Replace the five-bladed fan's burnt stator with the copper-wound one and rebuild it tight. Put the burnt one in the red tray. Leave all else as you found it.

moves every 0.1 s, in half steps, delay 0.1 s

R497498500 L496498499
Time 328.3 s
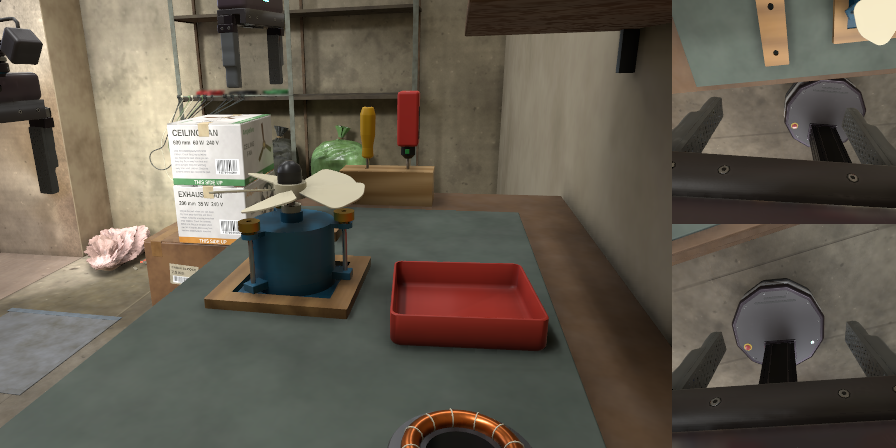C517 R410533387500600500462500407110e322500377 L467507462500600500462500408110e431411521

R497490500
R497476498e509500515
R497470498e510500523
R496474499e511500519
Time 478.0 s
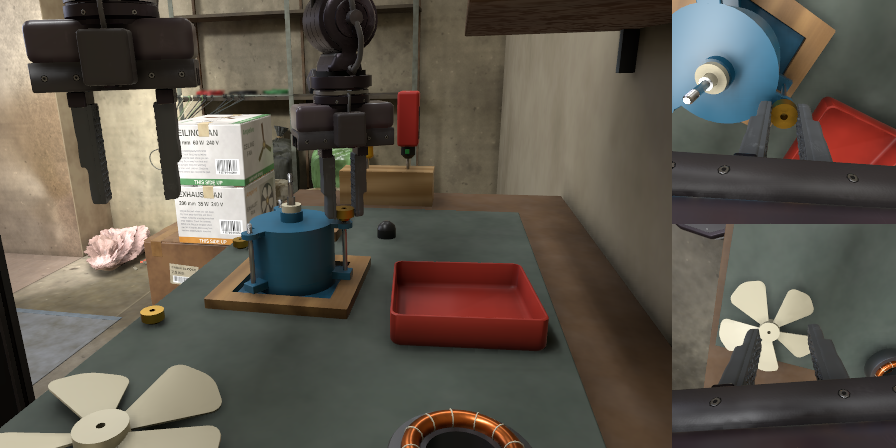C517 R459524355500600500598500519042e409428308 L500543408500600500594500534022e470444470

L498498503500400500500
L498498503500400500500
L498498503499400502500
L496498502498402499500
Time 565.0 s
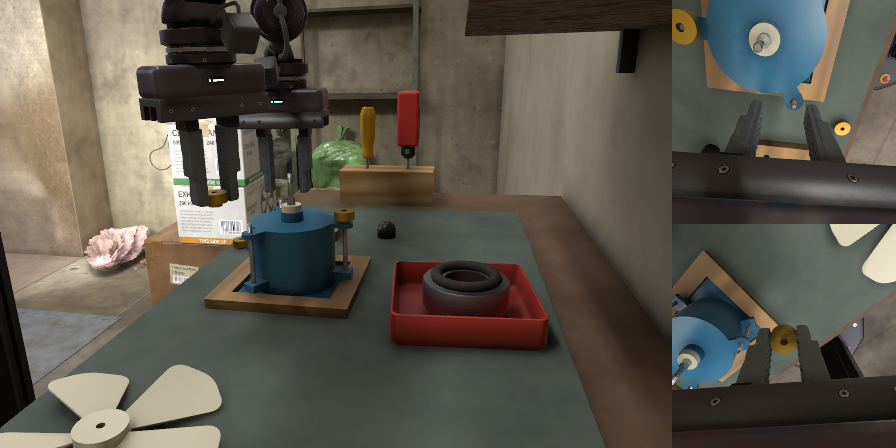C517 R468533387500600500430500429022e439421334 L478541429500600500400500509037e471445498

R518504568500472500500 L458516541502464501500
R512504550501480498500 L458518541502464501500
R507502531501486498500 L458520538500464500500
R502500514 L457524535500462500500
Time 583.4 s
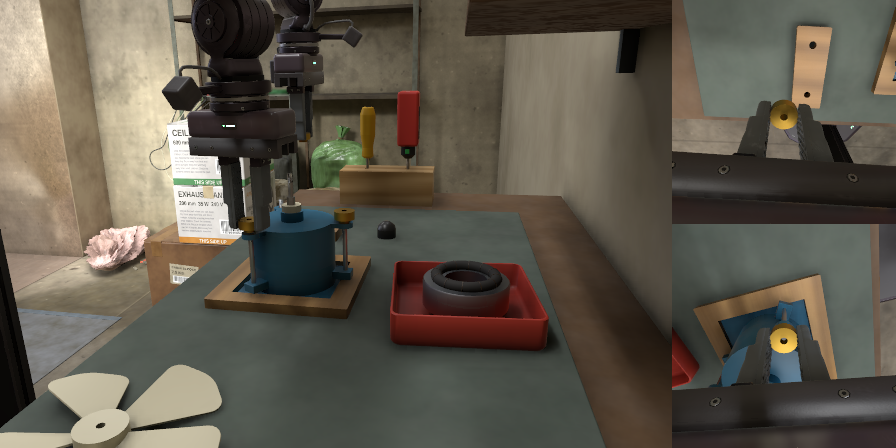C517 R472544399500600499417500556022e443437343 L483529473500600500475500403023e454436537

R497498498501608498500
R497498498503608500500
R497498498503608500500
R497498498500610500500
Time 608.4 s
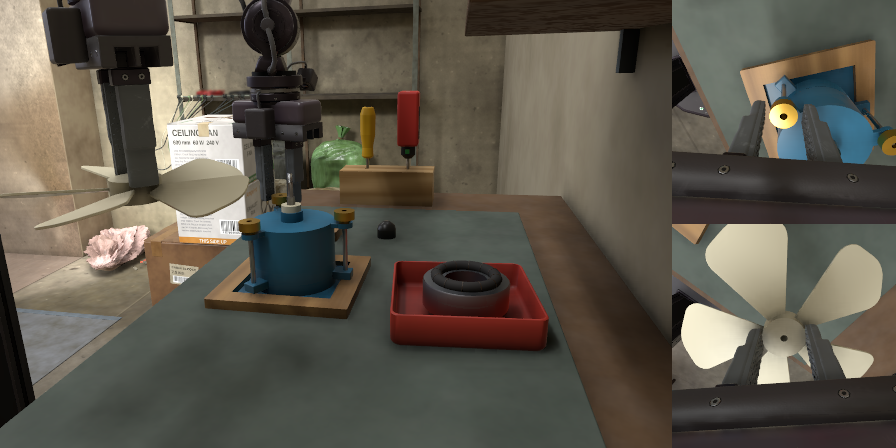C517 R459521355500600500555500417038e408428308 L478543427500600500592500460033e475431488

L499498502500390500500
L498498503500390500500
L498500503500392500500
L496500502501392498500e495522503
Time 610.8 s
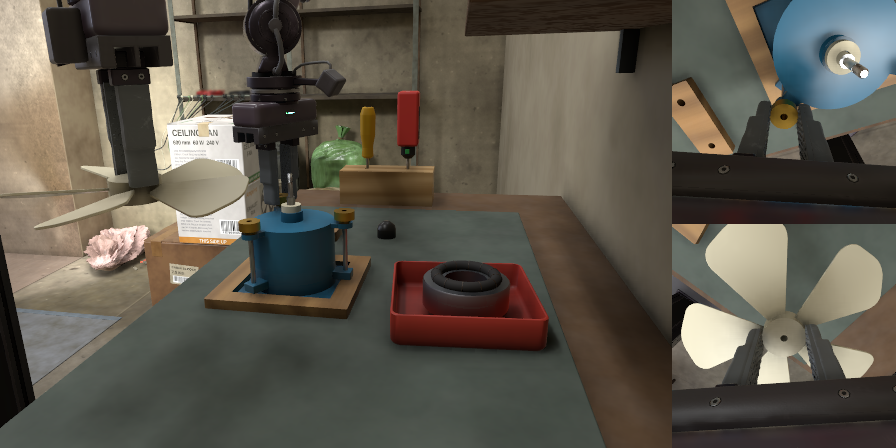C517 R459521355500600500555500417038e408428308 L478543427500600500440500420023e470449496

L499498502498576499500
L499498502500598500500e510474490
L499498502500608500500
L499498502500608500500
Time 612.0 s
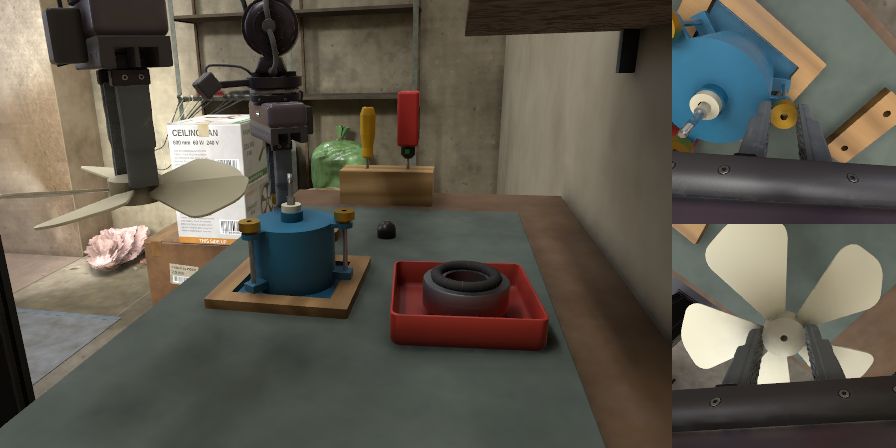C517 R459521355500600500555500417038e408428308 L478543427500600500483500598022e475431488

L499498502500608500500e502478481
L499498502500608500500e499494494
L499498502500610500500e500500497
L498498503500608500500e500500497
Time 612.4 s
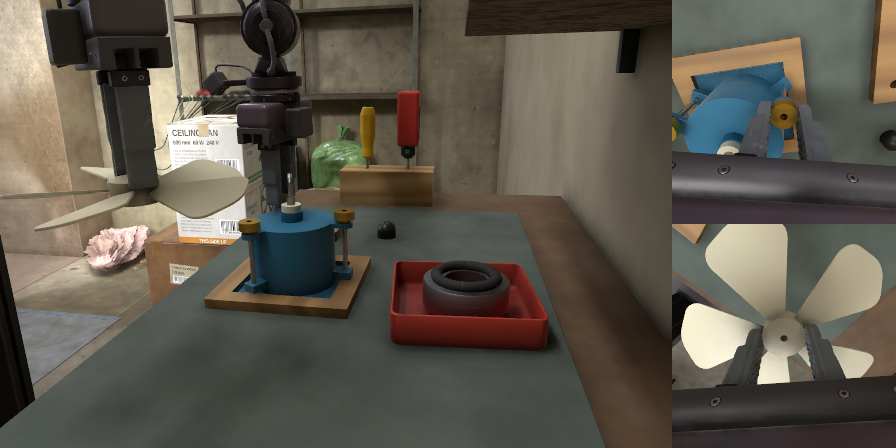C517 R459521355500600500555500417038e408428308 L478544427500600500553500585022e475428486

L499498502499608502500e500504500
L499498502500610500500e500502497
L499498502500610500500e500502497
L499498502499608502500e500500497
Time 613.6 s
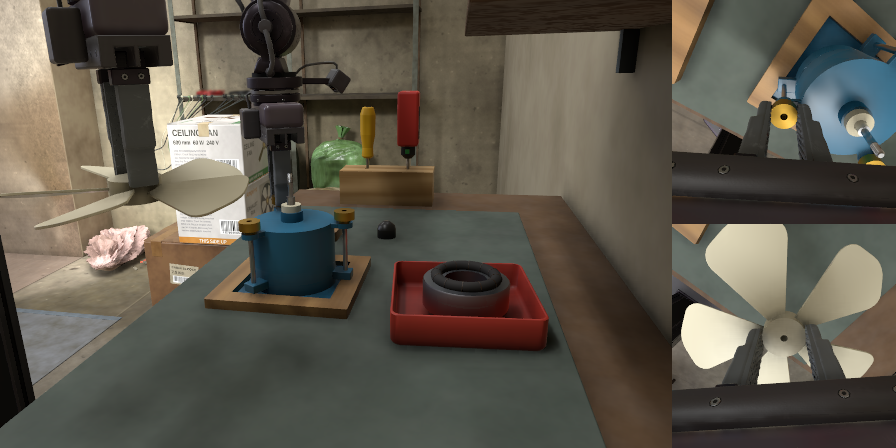C517 R459521355500600500555500417038e408428308 L478544427500600500522500403022e475423482

L499498502500506500500
hold
hold
hold
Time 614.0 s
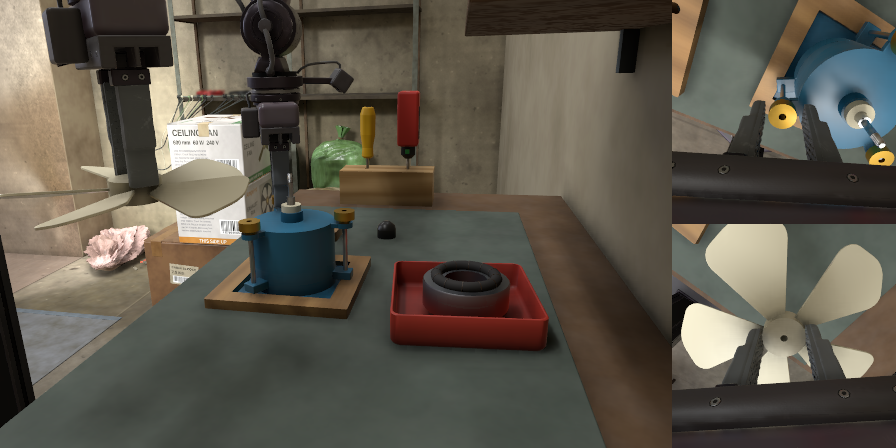C517 R459521355500600500555500417038e408428308 L478543427500600500518500402033e475423482

hold
hold
hold
L496500505
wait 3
L500498503500478500500
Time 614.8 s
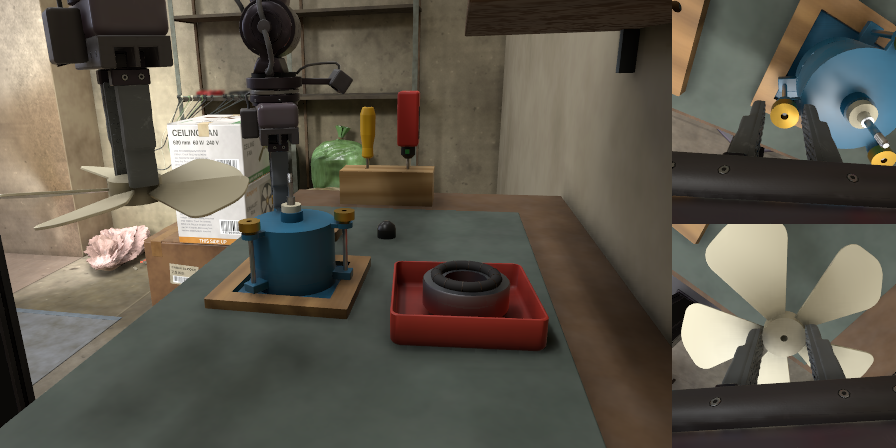C517 R459521355500600500555500417038e408428308 L478544427500600500518500402033e475423482

L500498503500450500500
L499500502500422500500
L496500502500402500500
L498498503501394498500
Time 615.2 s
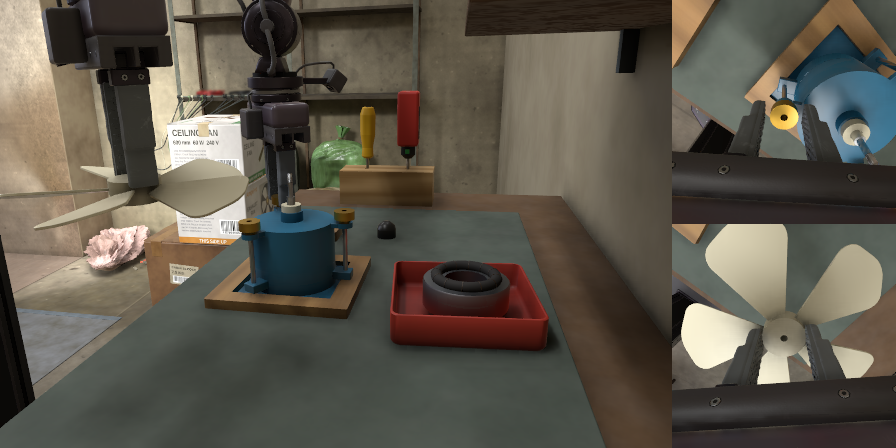C517 R459521355500600500555500417038e408428308 L478544427499600500560501420033e475428486

L498498503501392498500
L499500502498392499500
L499500502498390499500
L498498503500392500500
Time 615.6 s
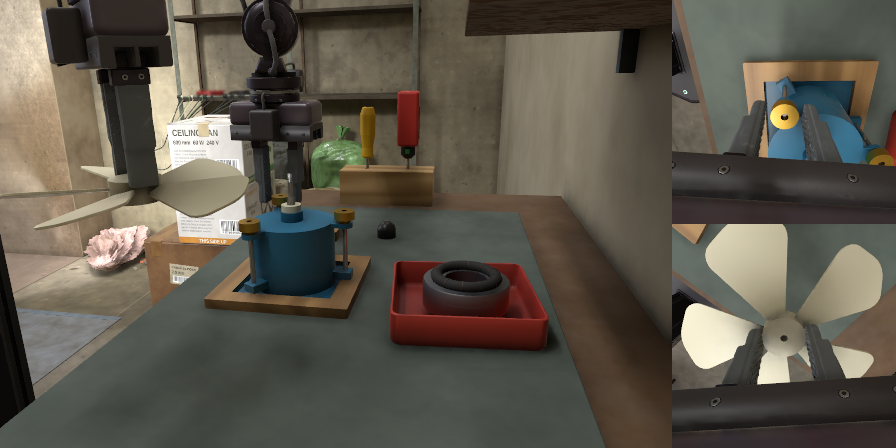C517 R459521355500600500555500417038e408428308 L478544427500600500598500480033e474434490

L498498503500392500500
L499500502500392500500
L499500502500392500500e493526505
L498498503501390498500
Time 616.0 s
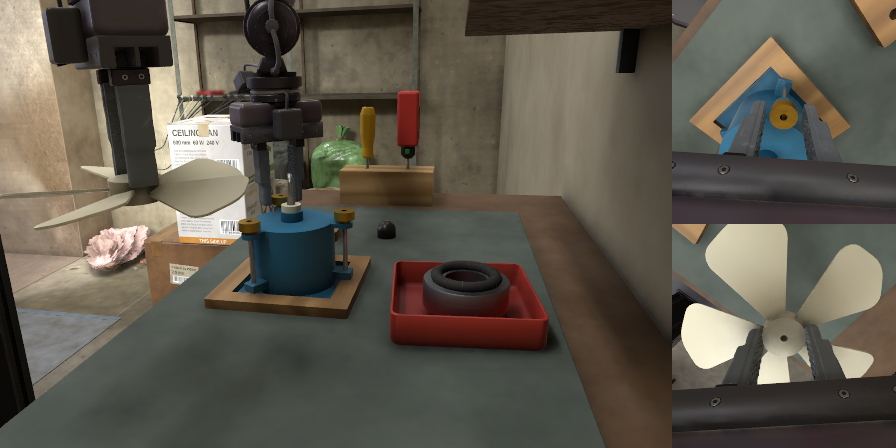C517 R459521355500600500555500417038e408428308 L478544427499600500574500567033e472442494

L498498503501390498500
L499500502500392500500
L499500502500392500500
L498498503500392500500e494516501
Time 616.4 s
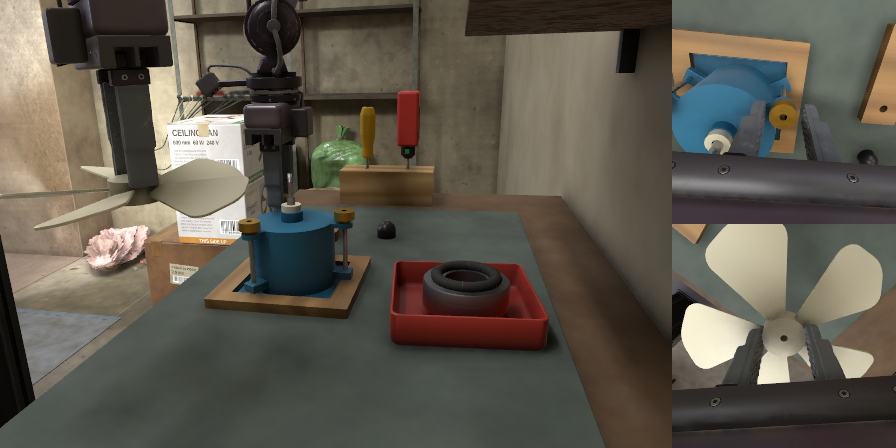C517 R459521355500600500555500417038e408428308 L478544427500600500500500600033e470449496

L498498503500392500500e500502497
L498500503500392500500e500502497
L499500502500392500500e501500496
L499498502500392500500e501500496
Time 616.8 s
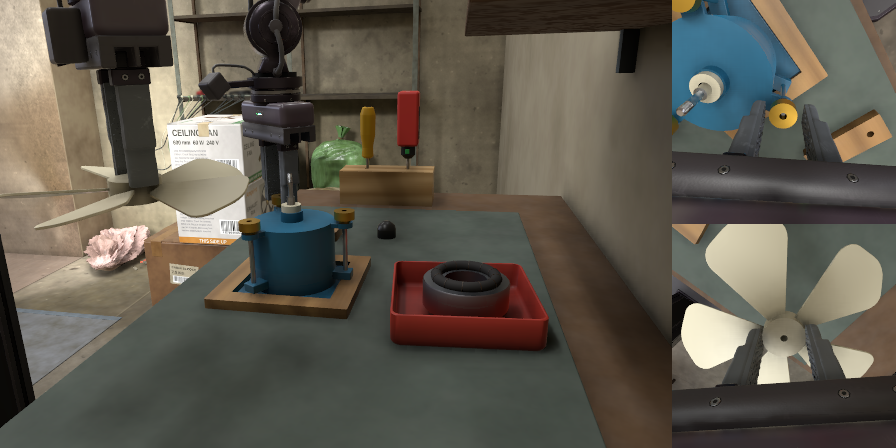C517 R459521355500600500555500417038e408428308 L478544428499600500426500567033e470449496

L497498500501392498500e502498494
L496498502501390498500e501500496
L498498503500390500500e500500497
L498500503500392500500e498504499
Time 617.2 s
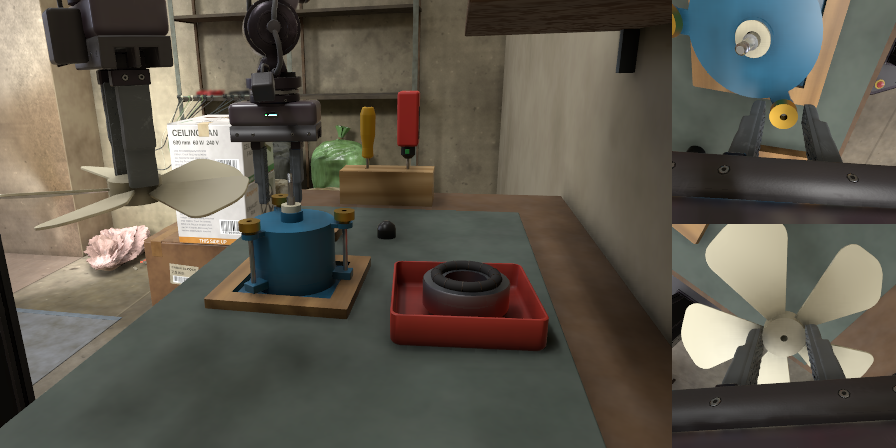C517 R459521355500600500555500417038e408428308 L478544427500600500401500489033e470449496

L498500503500396500500e501500496
L499498502500414500500
L499498502500438500467
L498500503500464500500e500500500
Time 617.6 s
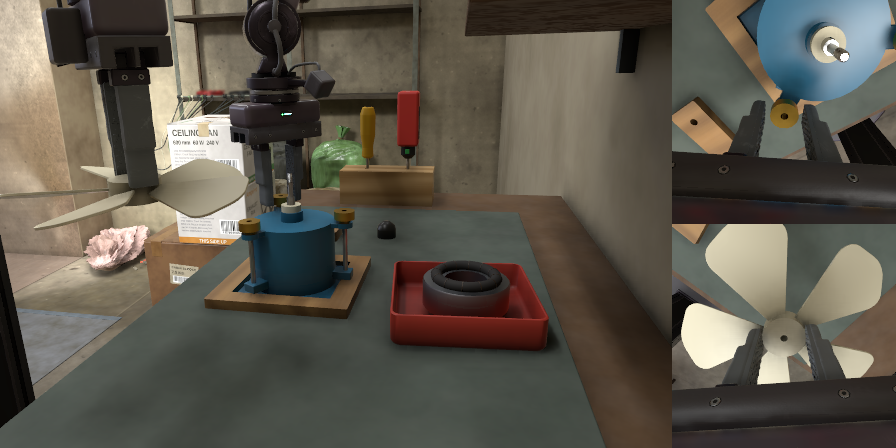C517 R459521355500600500555500417038e408428308 L478544427500600501431500427033e470450496

Le507484495
L499498502500518500500e509476492
L497498500500546500500
L499498502498576499500
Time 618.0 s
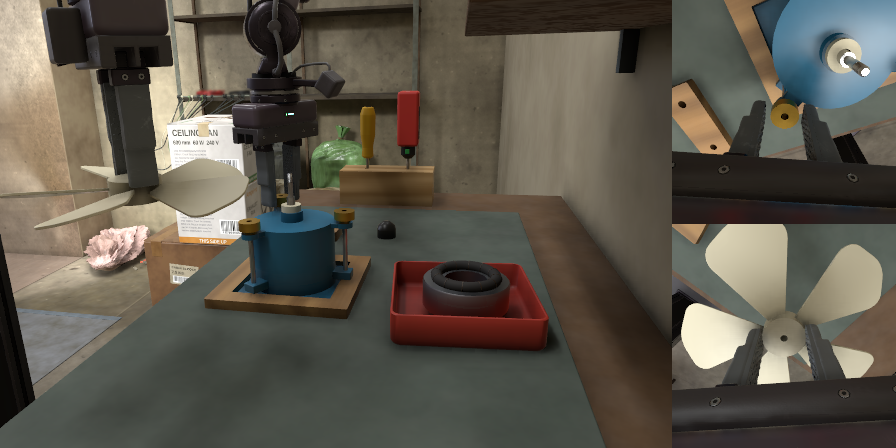C517 R459520355500600500555500417038e408428308 L478544427500600501431500427023e471446495

L499498502499598502500e509474489
L498498503500606500500
L498498503500608500500
L498498503500610500500
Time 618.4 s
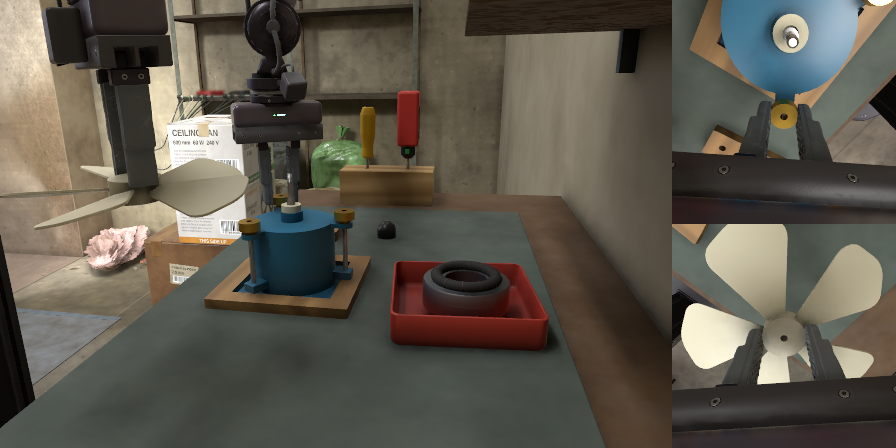C517 R459521355500600500555500417038e408428308 L478544427500600500400500493022e473441493

L498498503500608500500
L498498503500608500500
L498498503500610500500
L498498503499610502500
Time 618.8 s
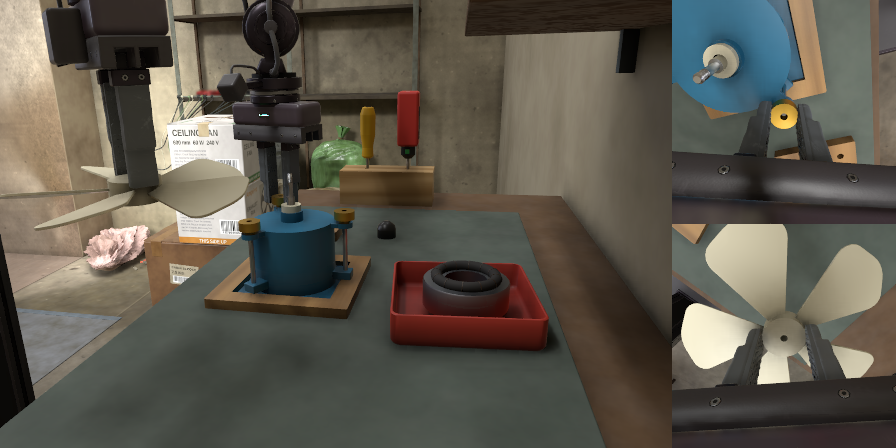C517 R459521355500600500555500417038e408428308 L478544427500600500428500569022e474435490

L496498502499608502500e506466477
L496498502500608500500
L498498503500608500500
L498498503500608500500e500490490
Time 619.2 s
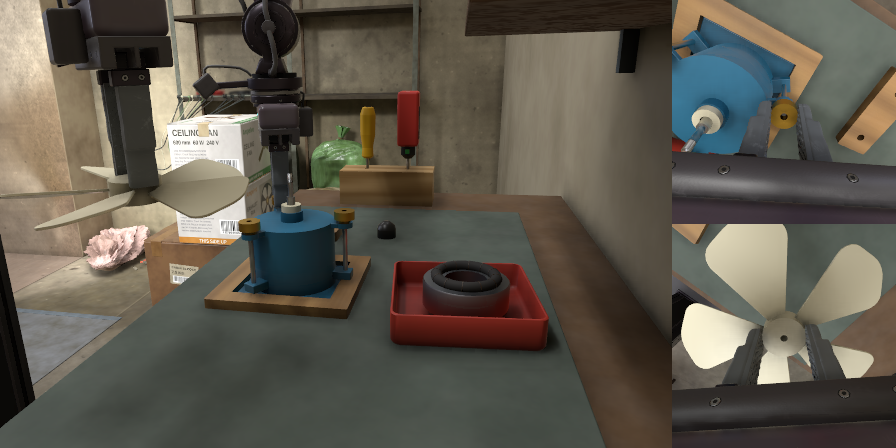C517 R459521355500600500555500417038e408428308 L478544427500600500503500600022e475428486

L498498503500610500500e500500497
L496498505500608500500e500500497
L496498505500608500500e500506500
L496498505500610500500e500498497
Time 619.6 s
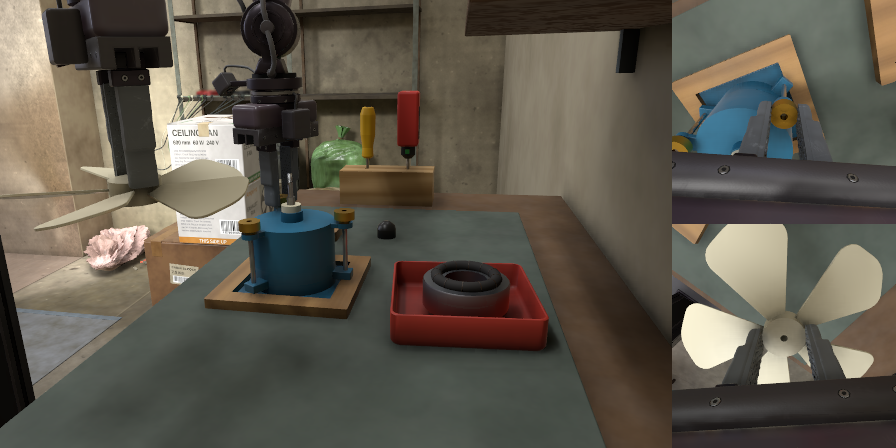C517 R459521355500600500555500417038e408428308 L478544427500600500576500565022e475428486

L496498505500608500500e500500497
L498498503500608500500e499504502
L498498503500610500500e500502497
L498498503500610500500e500502497
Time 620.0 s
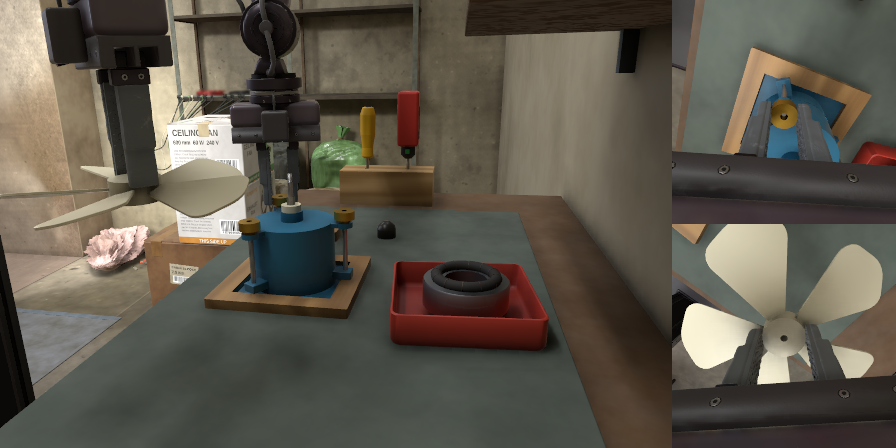C517 R459520355500600500555500417038e408428308 L478544427500600500600500497022e475428486

L499498504500608500500e500506500
L499498504500608500500
L499498504500604500500e501484483
L499498504500586500500
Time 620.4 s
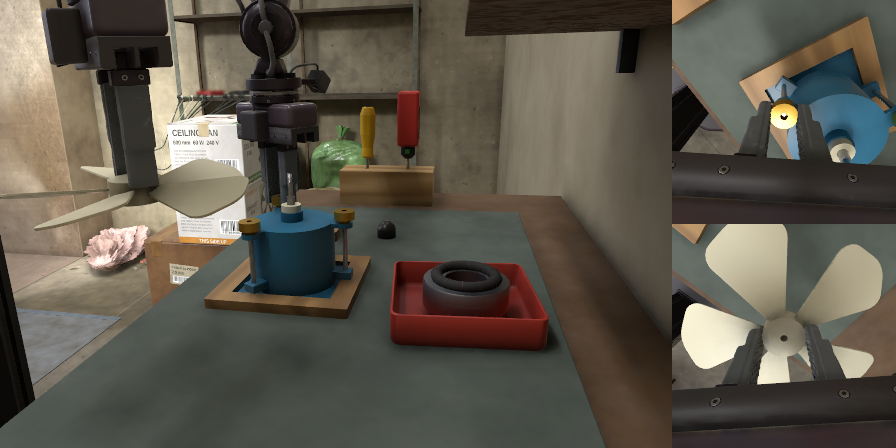C517 R459520355500600500555500417038e408428308 L478544427500600500557500418022e475426484

L499498504500562500511
L499498504500536500500
L499498504500516500500
L499498504500506500500
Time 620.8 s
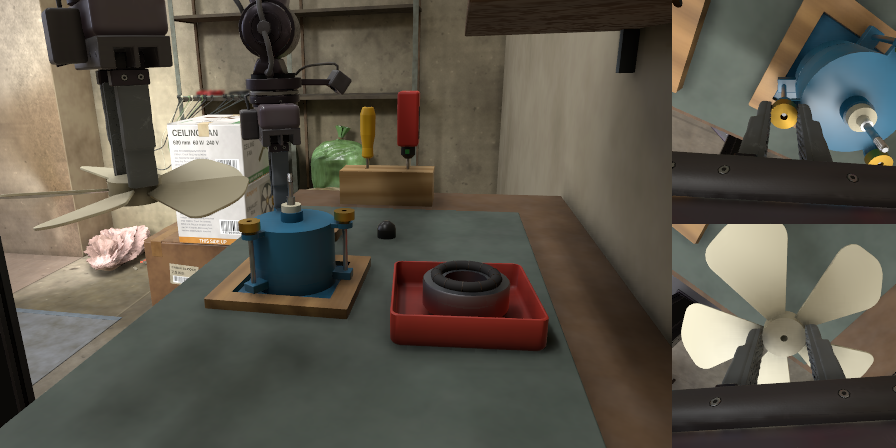C517 R459521355500600500555500417038e408428308 L478544427500600500519500402028e475424483

hold
L497498500
hold
hold
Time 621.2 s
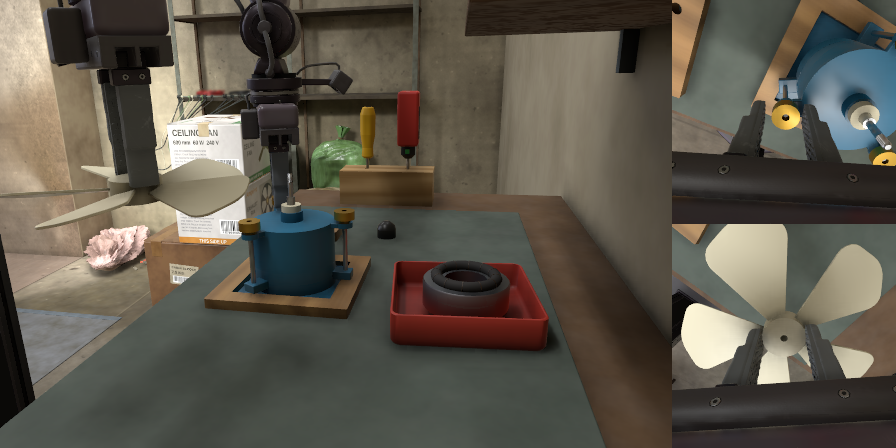C517 R459521355500600500555500417038e408428308 L478544428500600500518500402033e475423482

hold
hold
L498500503500476500500
L498500503500450500500
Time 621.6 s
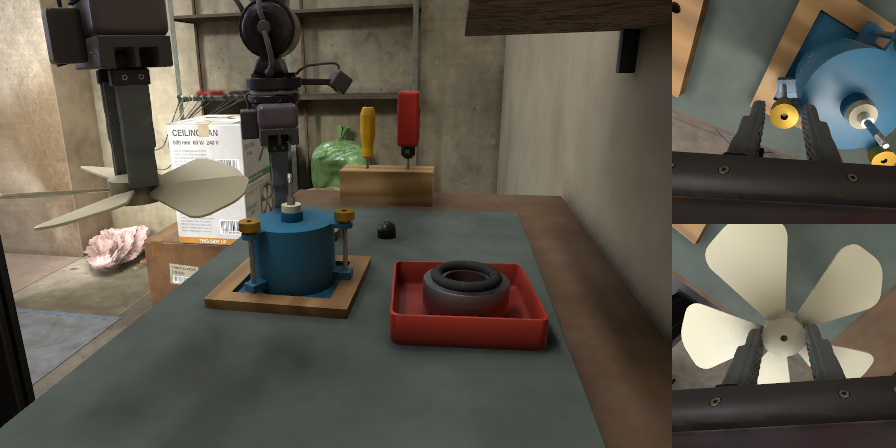C517 R459521355500600500555500417038e408428308 L478544427500600500525500403033e475424483

L499498502500424500500
L498498503500402500500
L498498503500392500500
L500500503500392500500
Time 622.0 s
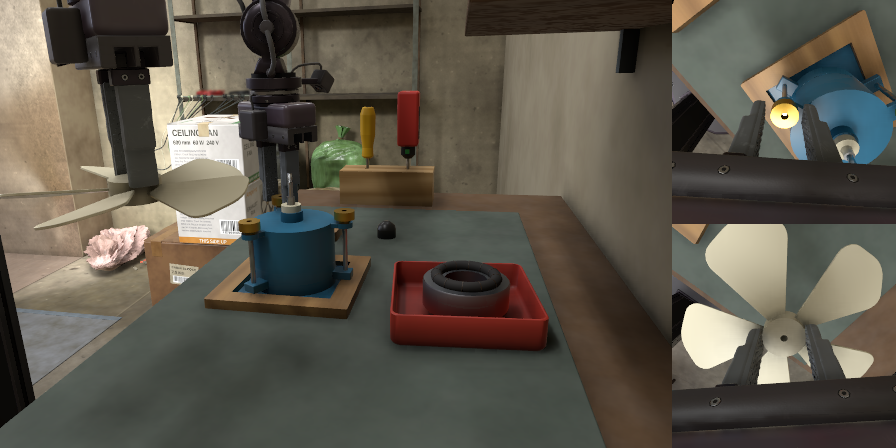C517 R459521355500600500555500417038e408428308 L478544427500600500581500442033e475431487

L500500503500392500500
L498500503500392500500
L498498503501392498500
L498498503501392498500
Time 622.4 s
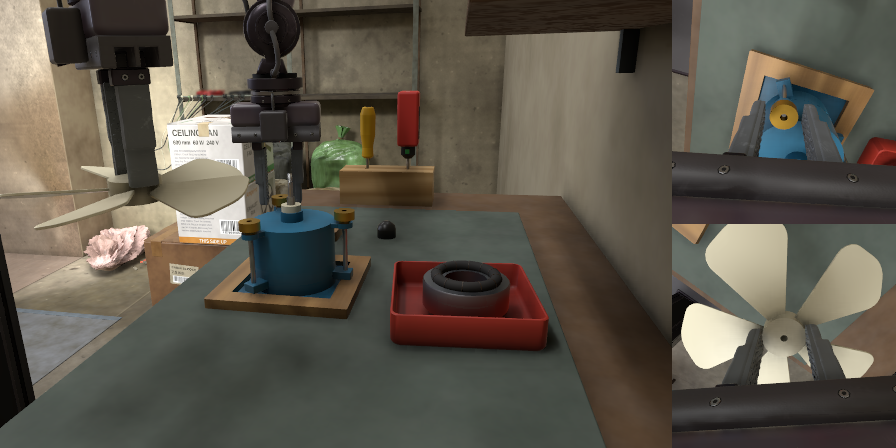C517 R459521355500600500555500417038e408428308 L478544427499600500599501511033e474436491

L496500502500392500500
L499500502500392500500e494524508
L500498503500390500500
L498498503500392500500
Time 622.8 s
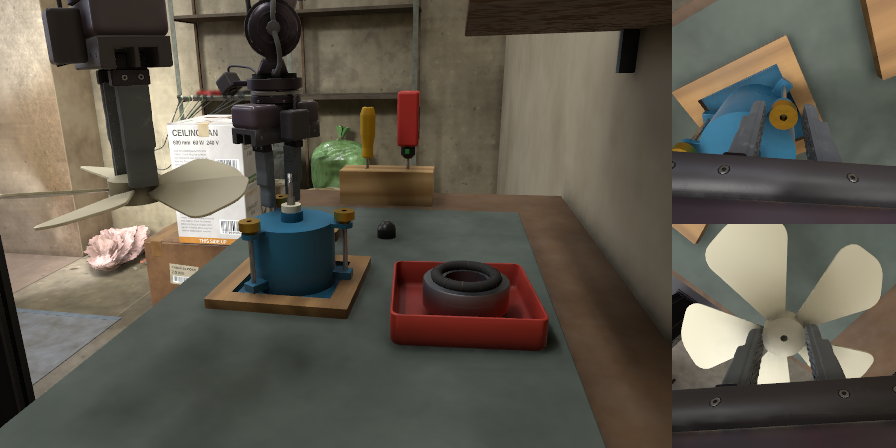C517 R459521355500600500555500417038e408428308 L478544427499600500558500581033e472443494

L496500502501392498500
L497500500501392498500
L499498502500392500500e497510500
L499498504500392500500e500500500
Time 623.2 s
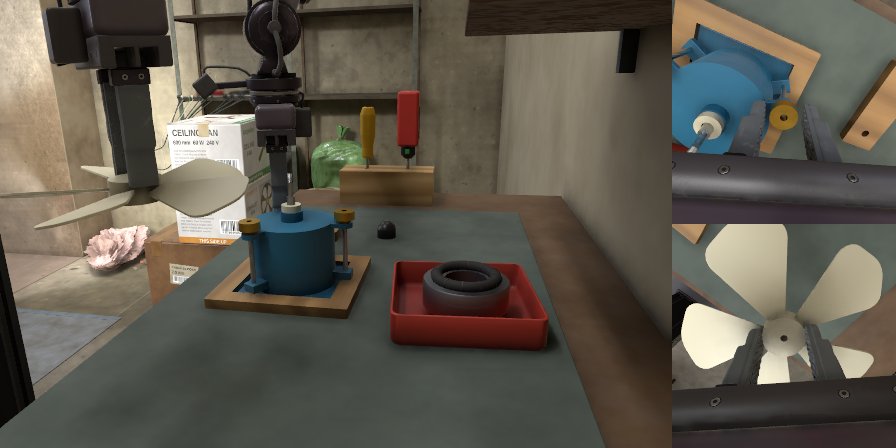C517 R459521355500600500555500417038e408428308 L478544427500600500469500595033e470449496

L498498503500392500500e501498496
L498500503500390500500e500502497
L499500502501390498500e501500496
L499498502501392498500e500502497
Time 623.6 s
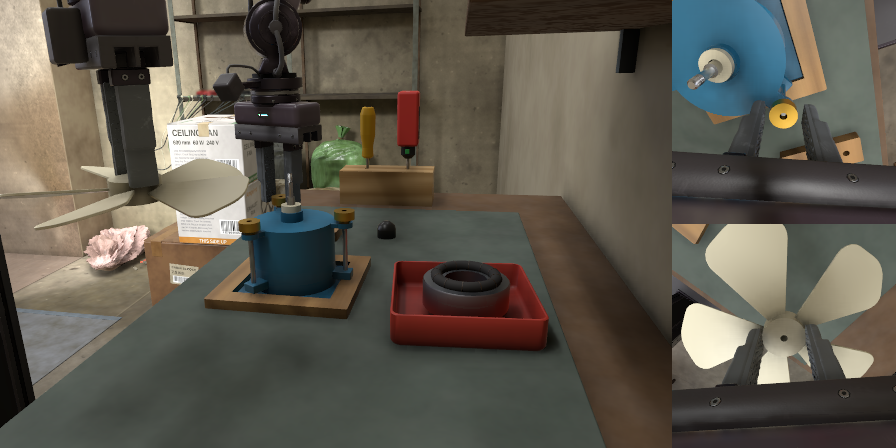C517 R459521355500600500555500417038e408428308 L478544428500600500408500540033e470449496

L497498500500392500500e500500497
L498500503500396500500e500500497
L498498503500414500500
L498498503500438500467e500502497
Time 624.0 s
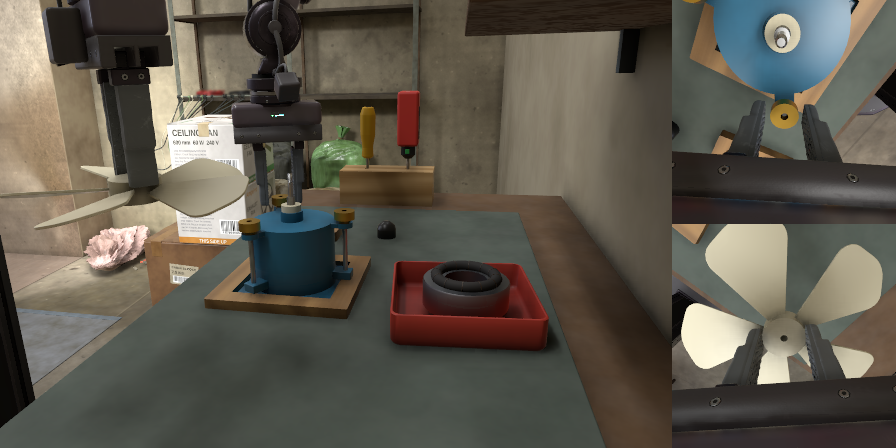C517 R459521355500600500555500417038e408428308 L478544427500600500406500466033e470450496

L499500502500464500500
hold
L498498503500518500500
L499498502498546499500
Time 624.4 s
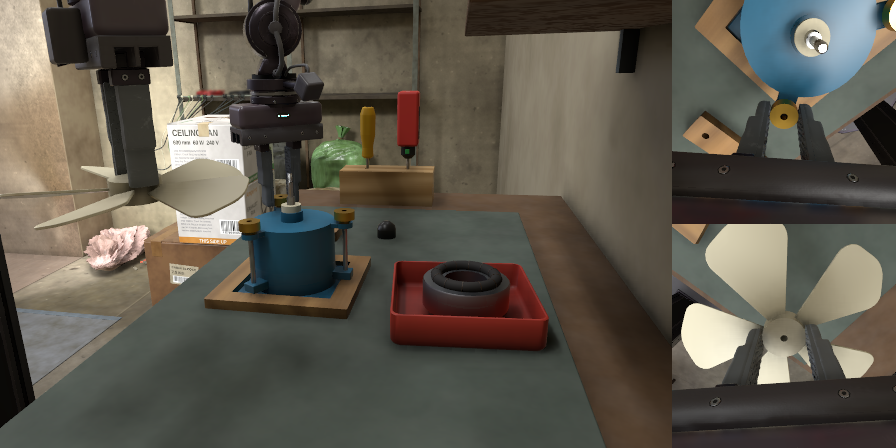C517 R459521355500600500555500417038e408428308 L478544427500600501410500457024e470449496

L499498502500576500500
L499498502500598500500e511472489
L499498502500608500500
L499498502500608500500
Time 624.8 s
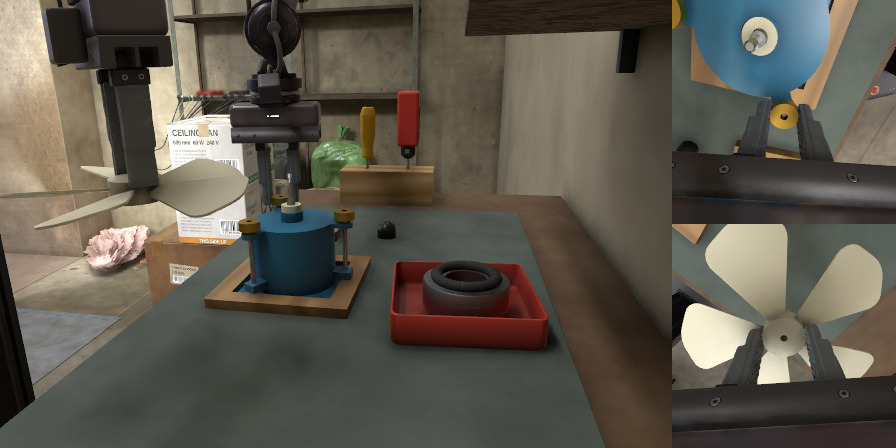C517 R459521355500600500555500417038e408428308 L478544427500600501403500524024e472444494

L498498503499608502500
L496498502499608502500e508468486
L496498502500608500500
L496498502500610500500
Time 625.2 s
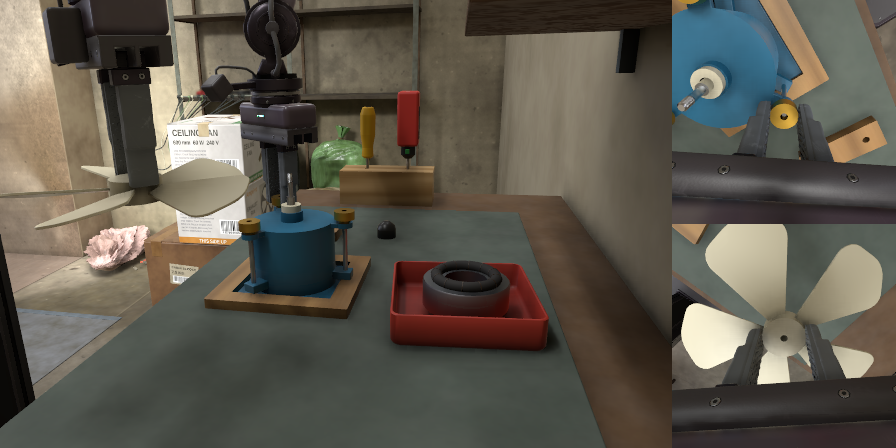C517 R459521355500600500555500417038e408428308 L479544427500600500452500588024e473438491

L496498502500610500500
L496498502500608500500e506466477
L496498502500608500500
L498498503500608500500
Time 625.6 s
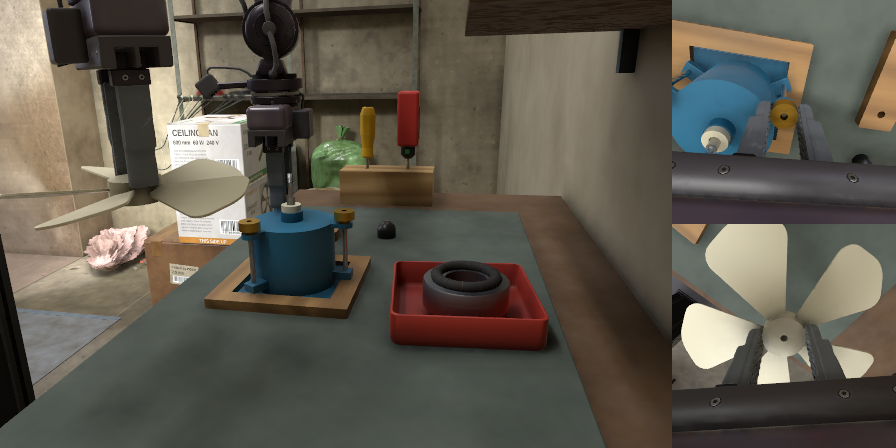C517 R459521355500600500555500417038e408428308 L479544427500600500534500594024e475431487

L496498505500610500500e501484486
L496498505500610500500e500498497
L496498505500608500500e501498493
L496498505500608500500e501502496
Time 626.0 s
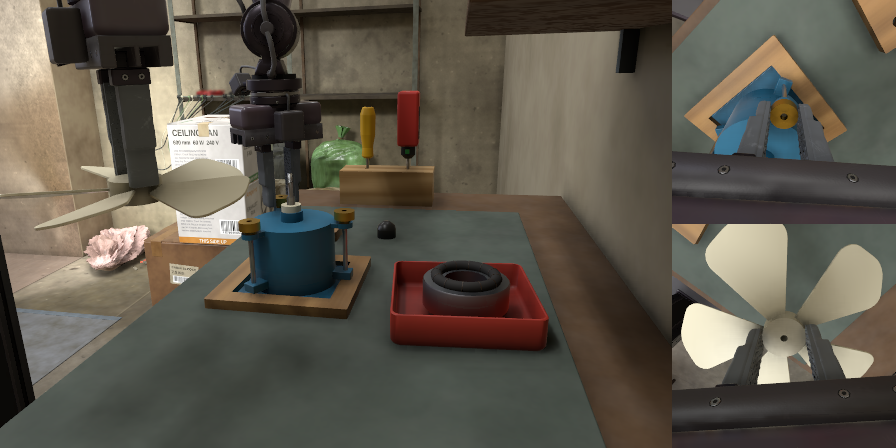C517 R459521355500600500555500417038e408428308 L478544427500600500588500547024e475428486

L496498505500608500500e500508500
L496498505500608500500e500498497
L498498506500608500500e500498497
L499498504502610501500
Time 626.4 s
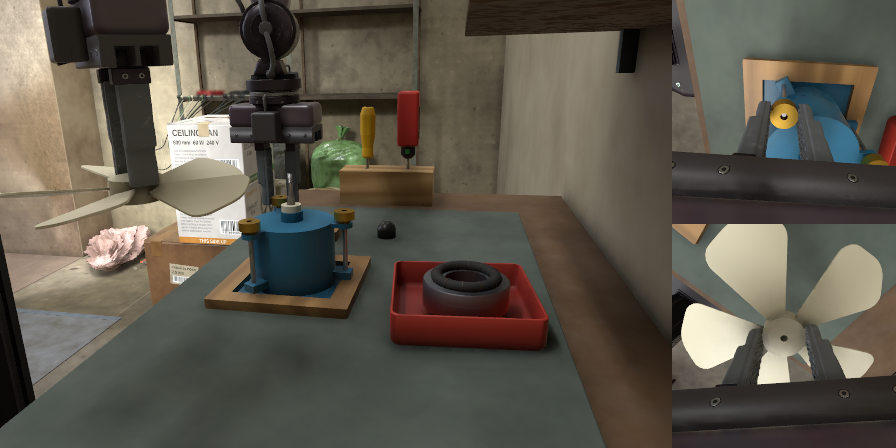C517 R459520355500600500555500417038e408428308 L478544427500600500594500466024e475428485

L499498504502610501500
L499498504500604500500
L499498504500584500500
L499498504500562500510
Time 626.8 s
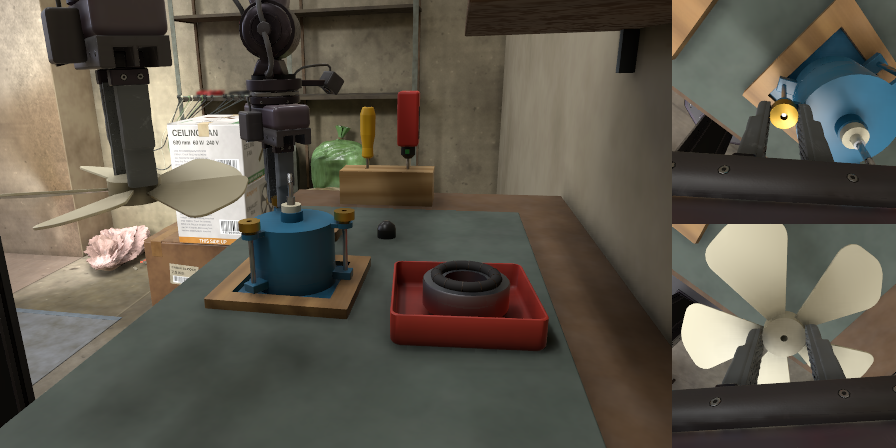C517 R459521355500600500555500417038e408428308 L478544427500600500535500406024e475422481

L499498504500536500500
L499498504500516500500
L499498504500506500500
hold
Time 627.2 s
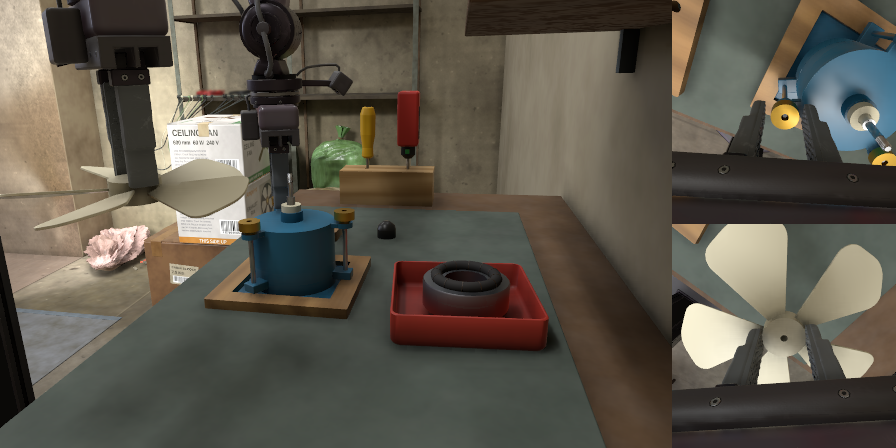C517 R459521355500600500555500417038e408428308 L478544428500600500518500402034e474420480

hold
hold
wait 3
L498498503500476500500
L499498502500450500500
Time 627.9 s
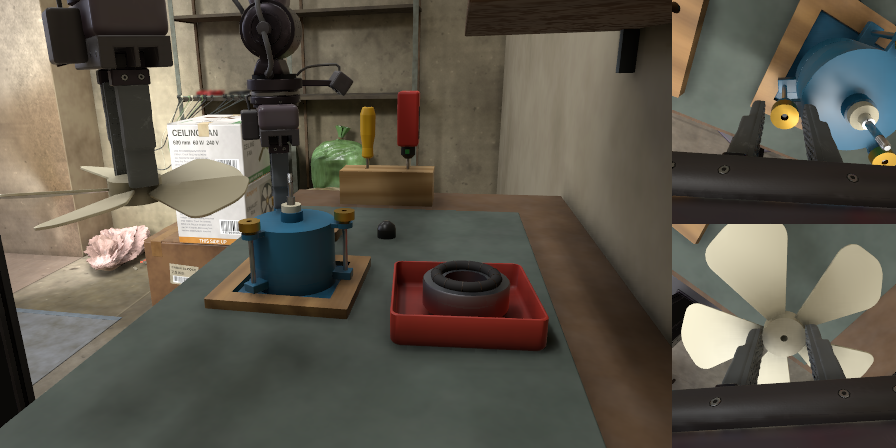C517 R459521355500600500555500417038e408428308 L478544427500600500520500402034e475421480

L499498502500424500500
L498498503500406500500
L498500503500398500500
L498500503501396498500
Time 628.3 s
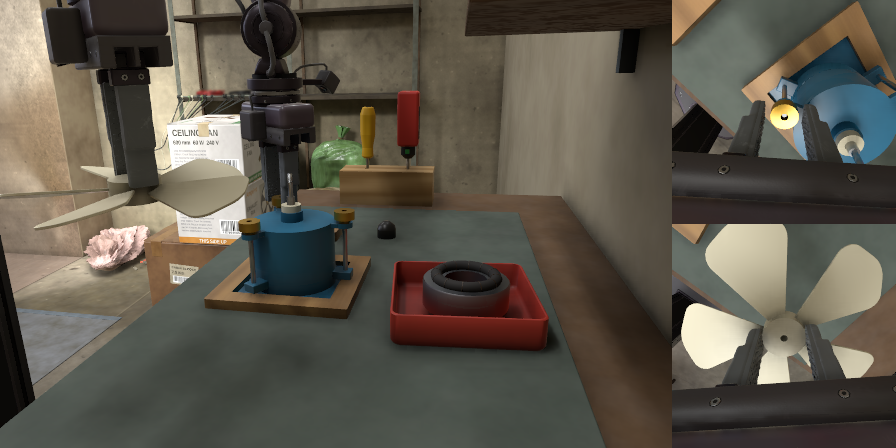C517 R459521355500600500555500417038e408428308 L478544427499600500567500425034e475425484

L499498502501396498500
L499498502500396500500
L499500502500396500500
L498500503500394500500
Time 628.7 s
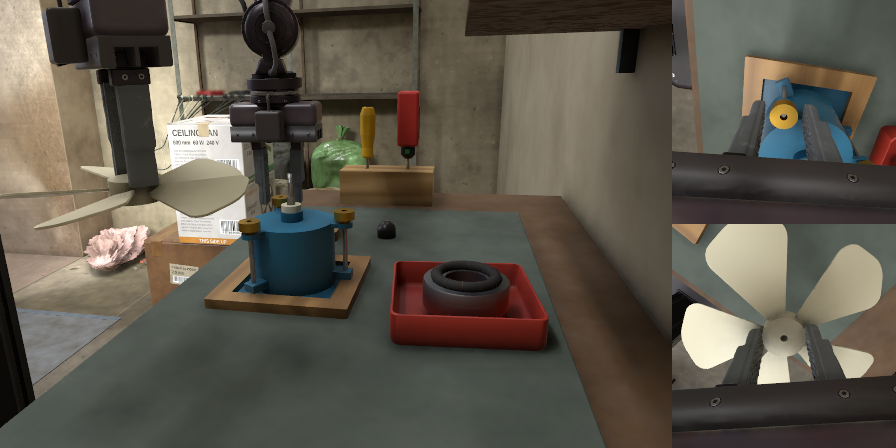C517 R459521355500600500555500417038e408428308 L478544427499600500600501506034e474435490

L498498503500396500500
L498498503501396498500
L499500502501396498500
L499500502500396500500
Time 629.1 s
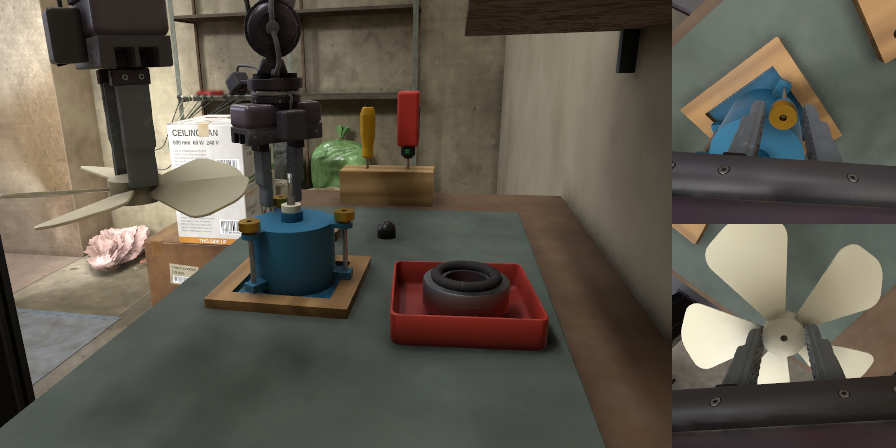C517 R459521355500600500555500417038e408428308 L478544427499600500572500569034e473440492

L498498503500396500500
L498498503500396500500
L499500502501396498500e493522502
L499500502501394498500
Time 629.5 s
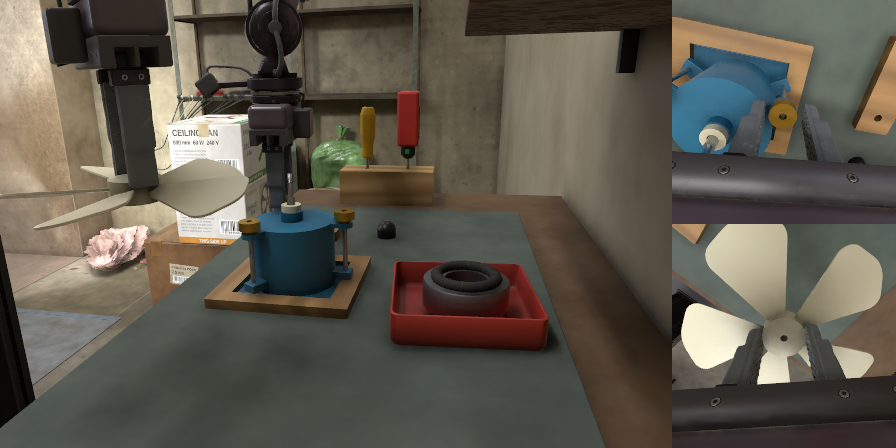C517 R459521355500600500555500417038e408428308 L478544427499600500500500600034e471447495

L497498500500394500500e496510502
L498498503500396500500e498502499
L498498503501396498500e498504499
L498500503501394498500e501502496
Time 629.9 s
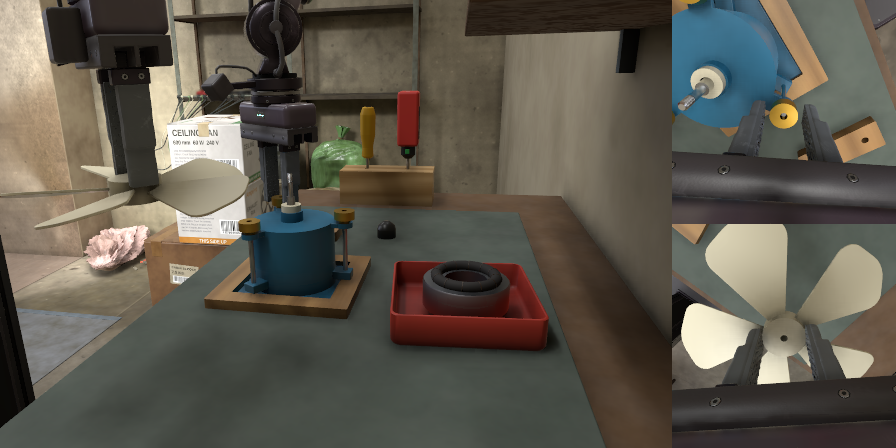C517 R459520355500600500555500417038e408428308 L478544427500600500421499561034e470450496

L499500502500396500500e501498498
L499498502500396500500e501498496
L498498503500396500500e500502497
L499498502500398500500e501498498
